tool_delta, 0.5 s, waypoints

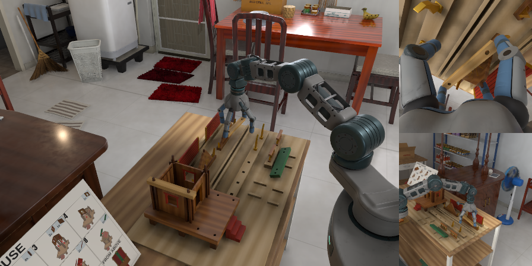R 143 781 1193, 0 100 0, -83 -1 55, 124, tips 0 -79 157, 89 0 159, 0 64 158, -88 0 159. Base. Camera 870, -1 57 82, 100 2 0

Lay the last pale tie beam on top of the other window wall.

R631483432501500551499t500500500i490500503m500500500r509500503 B500500500
